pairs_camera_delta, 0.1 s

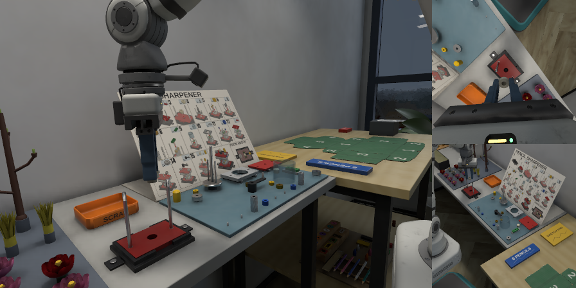R -107 42 416, 4 98 18, 15 17 -97, 21. Camera 245, -5 -98 -19

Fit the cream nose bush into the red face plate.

position x=-4 y=+26 z=-1 rotation rx=+0.0 ry=+0.1 rz=+0.1 grip=-21
